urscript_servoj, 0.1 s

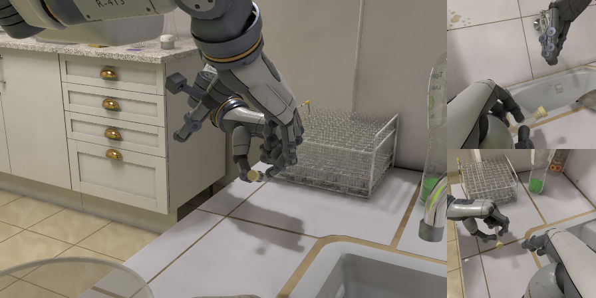R joints 50 47 -32 61 89 -97 -35, 439 -287 172, -48 14 -87, 64 74 -23, 96, tips 15 -13 123, 21 104 125, 4 108 124, -13 108 121, -28 105 102. L joints 22 4 -71 82 -46 -42 104, 439 -167 73, 40 -53 -75, -87 2 -48, 1, tips 19 -34 107, 19 -55 108, 7 -45 63, -11 -43 56, -22 -42 51. Torso joints 726. Camera 699 -798 358, -44 84 -33, 88 47 1
servoj([0.8658, 0.8258, -0.5656, 1.0711, 1.5522, -1.6968, -0.6065]) # right
rq_move(0) # right
set_thumb([0.015, -0.013, 0.123]) # right
set_index([0.021, 0.104, 0.125]) # right
set_middle([0.004, 0.108, 0.124]) # right
set_ring([-0.013, 0.108, 0.121]) # right
set_little([-0.028, 0.105, 0.102]) # right
servoj([0.3839, 0.0744, -1.2364, 1.4325, -0.7970, -0.7365, 1.8231]) # left
rq_move(253) # left
set_thumb([0.019, -0.034, 0.107]) # left
set_index([0.019, -0.055, 0.108]) # left
set_middle([0.007, -0.045, 0.063]) # left
set_ring([-0.011, -0.043, 0.056]) # left
set_little([-0.022, -0.042, 0.051]) # left
set_torso([0.726])

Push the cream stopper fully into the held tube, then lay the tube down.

servoj([0.7693, 0.9390, -0.4570, 1.0900, 1.6385, -1.6347, -0.6486]) # right
set_thumb([0.015, -0.013, 0.122]) # right
set_index([0.021, 0.107, 0.124]) # right
set_little([-0.028, 0.106, 0.101]) # right
servoj([0.4828, 0.0914, -1.2649, 1.4453, -0.4608, -0.8231, 1.6133]) # left
rq_move(255) # left
set_thumb([0.020, -0.042, 0.104]) # left
set_index([0.021, -0.047, 0.103]) # left
set_ring([-0.010, -0.043, 0.055]) # left
set_torso([0.728])
